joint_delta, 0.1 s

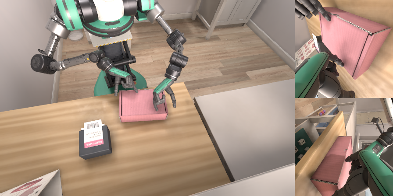R joints 51 46 -45 132 30 -59 -23, 540 -63 824, 72 -11 -68, 23 97 8, 64, tips 15 -7 125, 14 101 125, 6 43 74, -10 40 66, -21 39 60. L joints 75 26 -42 84 66 -71 -95, 702 77 849, 77 -2 -63, 31 89 34, 47, tips 15 -5 124, 16 -89 125, 7 -44 75, -10 -40 66, -21 -39 60. Torso joints 123. Base. Camera 963 -161 1447, -47 25 -84, 39 92 5

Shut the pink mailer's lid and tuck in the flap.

R508501504507510487500499t500500500i502500500m500500501l500500500 L502502500504500495503501t500500500i501500500m500500500r500500501l500500501 B500500500
